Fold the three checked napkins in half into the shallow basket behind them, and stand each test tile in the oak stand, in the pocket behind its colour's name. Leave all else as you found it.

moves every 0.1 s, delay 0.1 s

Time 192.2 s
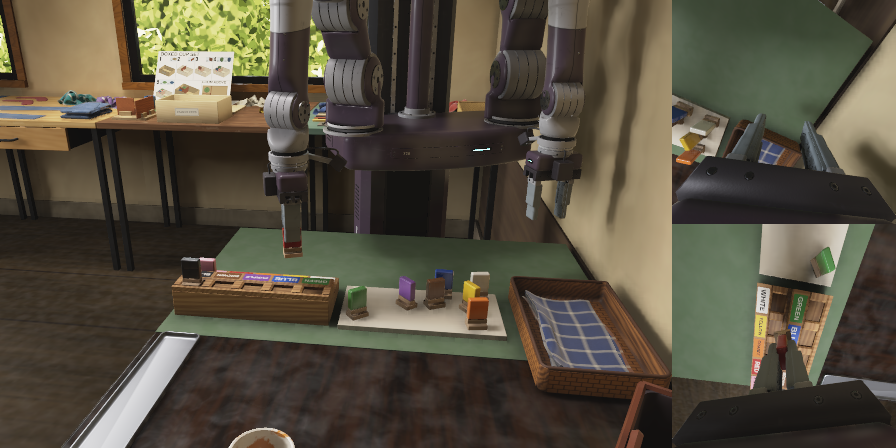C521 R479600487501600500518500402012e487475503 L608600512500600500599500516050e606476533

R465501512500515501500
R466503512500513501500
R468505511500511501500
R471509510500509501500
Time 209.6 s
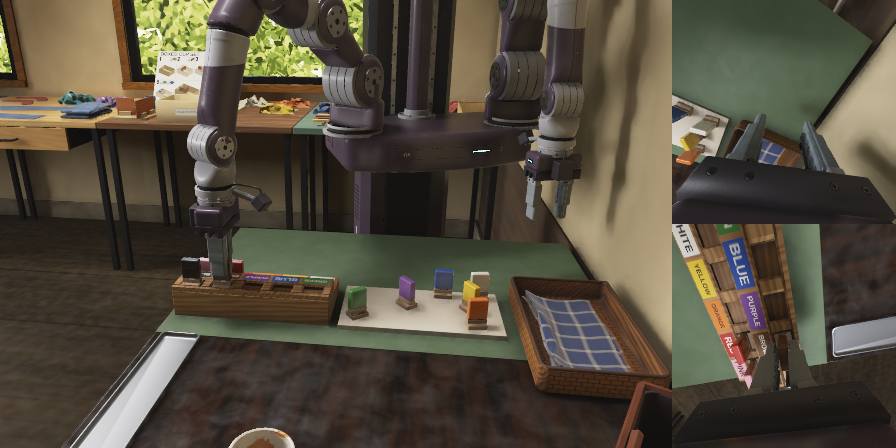C521 R450613478500600500485500401018e468492499 L608600512500600500599500516050e606476533

hold
R501495501
R501490501500500500506
R501483501
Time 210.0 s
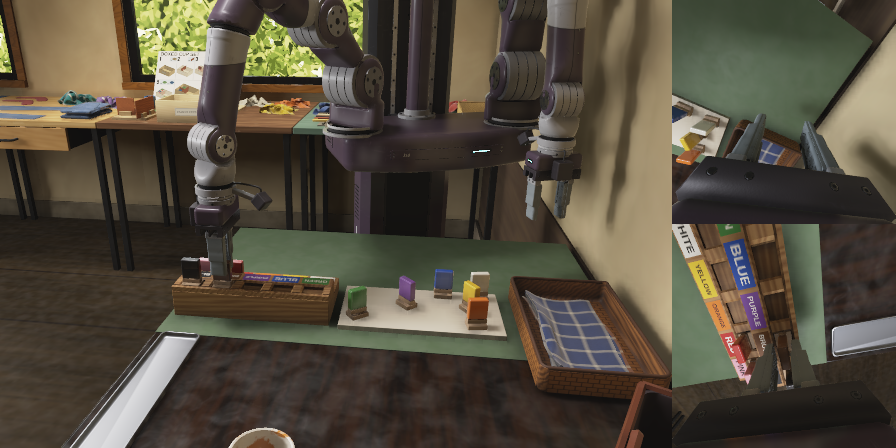C521 R450612478500600500485500401028e468491499 L608600512500600500599500516050e606476534

R503478500
R513477499
R524481497
R535489495500499500500
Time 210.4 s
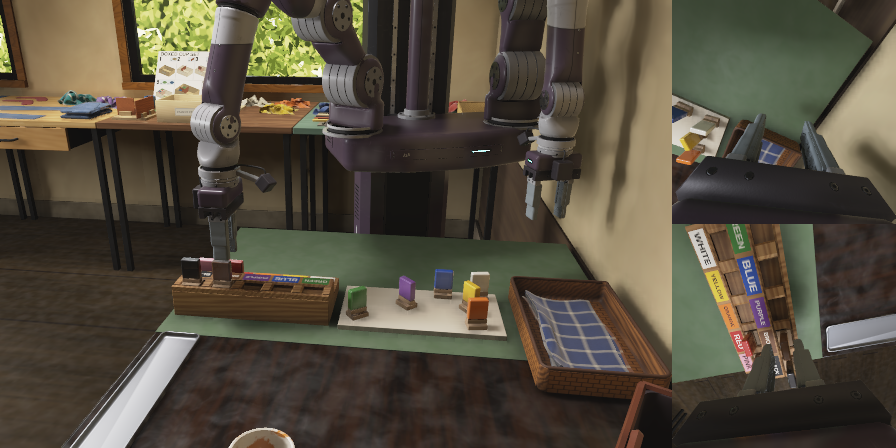C521 R454604477500600500485500401028e472485502 L608600512500600500599500516050e606476534

R542496494500498500500
R545500493
R546501494500498499500
R546501494500497499500
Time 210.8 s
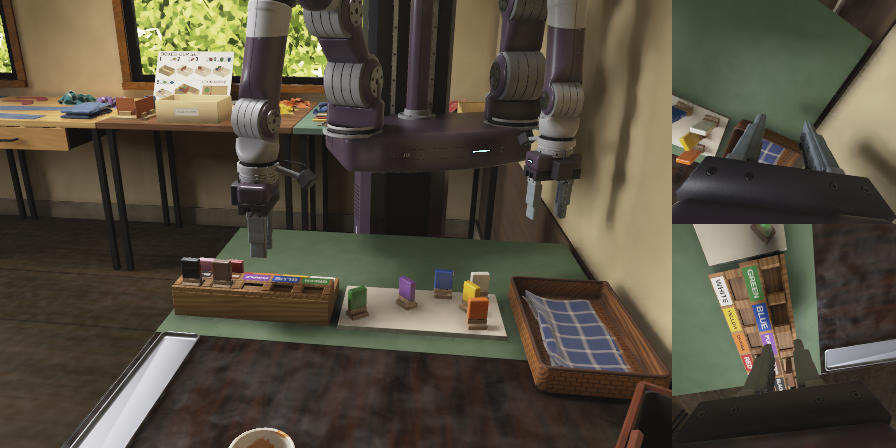C521 R471602474499600500487500401028e483481499 L608600512500600500599500516050e606476534

R546502494500497499500
R547502494500497499500
R547502493
R547502493499498499500
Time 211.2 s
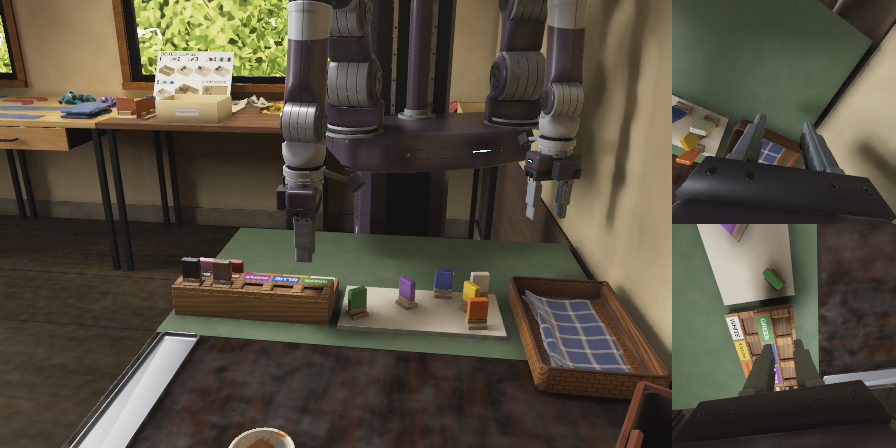C521 R491603471499600500491500400028e495480495 L608600512500600500599500516050e606476534

R546502494499497499500
R546502494500496499500
R546502494500496499500
R547502494500497499500
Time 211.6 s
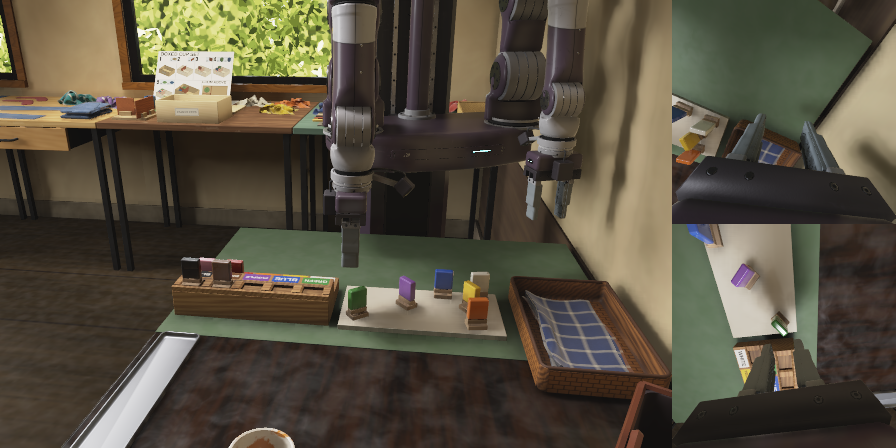C521 R507604469499600500495500400028e509481492 L608600512500600500599500516050e606476534

R546502494500497498500
R546502494500497498500
R546503494500497499500
R546502493
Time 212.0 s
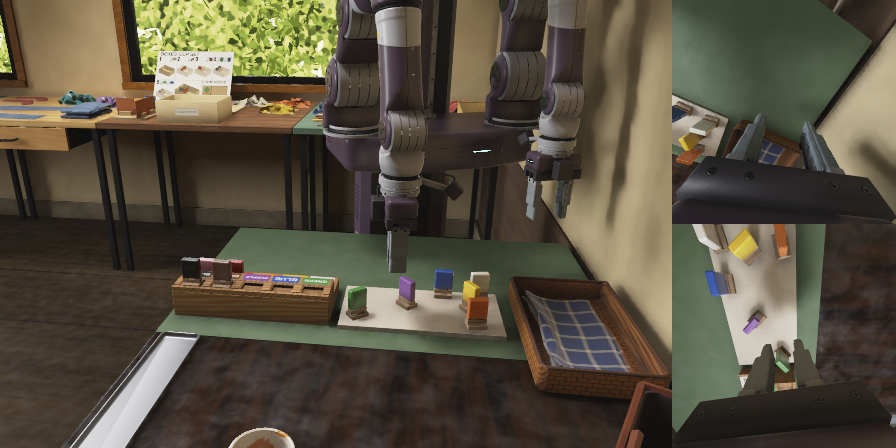C521 R529605465499600500500500400028e522483491 L608600512500600500599500516050e606476534

R546502494499498499500
R544503494499497499500
R542504494
R538505495500499499500
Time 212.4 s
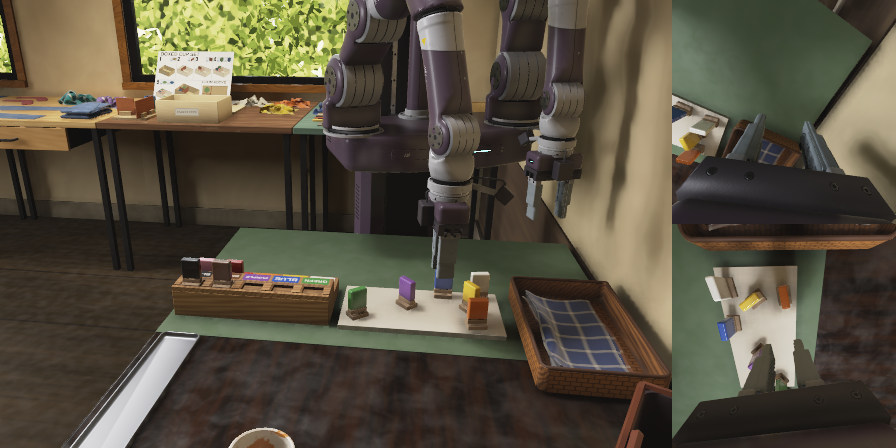C521 R548607463499600500504500400028e535486492 L608600512500600500599500516050e606476534

R533506495500499498500
R525509497
R517512498500499499500
R509511499
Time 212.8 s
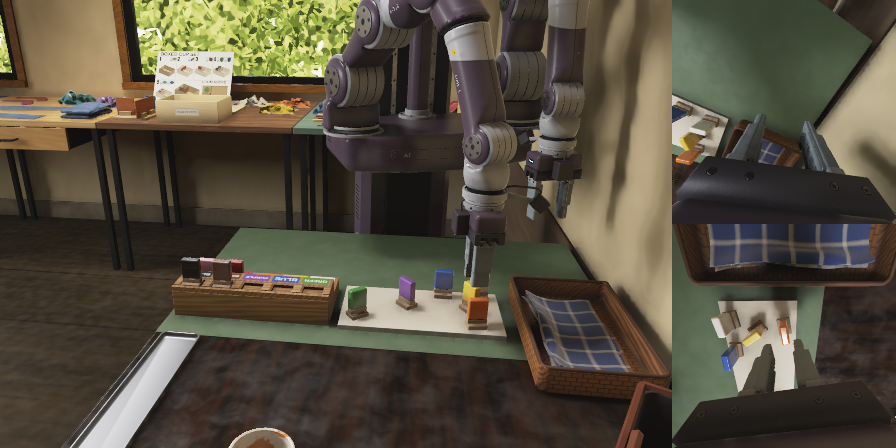C521 R561610461500600500505500400028e543491491 L608600512500600500599500516050e606476534

R504508500
hold
hold
hold
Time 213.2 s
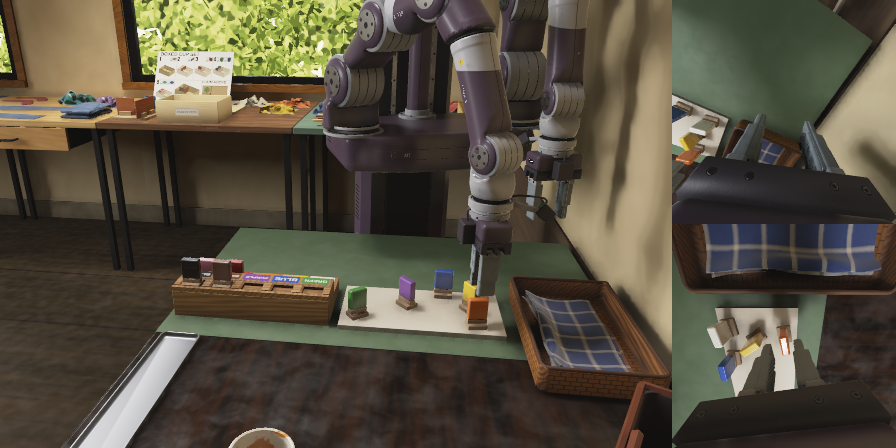C521 R563613460500600500505500400028e545495490 L608600512500600500599500516050e606476534

hold
R499500500
hold
R499500501
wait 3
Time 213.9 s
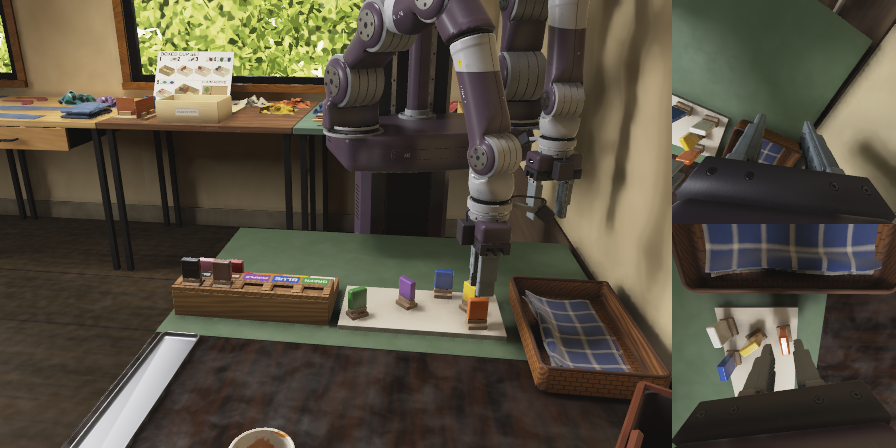C521 R563614460500600500505500400028e545495490 L608600512500600500599500516050e606476534

R499500500
R498502500
R498505501500501500500
R498508501
R499510501
